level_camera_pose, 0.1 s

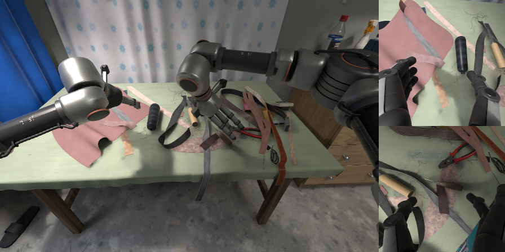R 90 380 522, 34 87 34, 69 1 -72, 103, tips 0 -62 145, 23 102 129, 0 59 147, -23 102 129. L -252 338 549, 0 74 67, 100 0 1, 104, tips 0 62 146, 23 -59 147, 0 -59 147, -23 -59 147. Base. Head -12 38. Camera 488, 0 62 79, 100 0 0
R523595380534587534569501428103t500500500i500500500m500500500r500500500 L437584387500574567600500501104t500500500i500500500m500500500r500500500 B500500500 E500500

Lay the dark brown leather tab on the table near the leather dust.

R523597381531590530567502425087t500506500i500499501m500488500r500499501 L437584387500574567600500501089t500494500i500511500m500511500r500511500
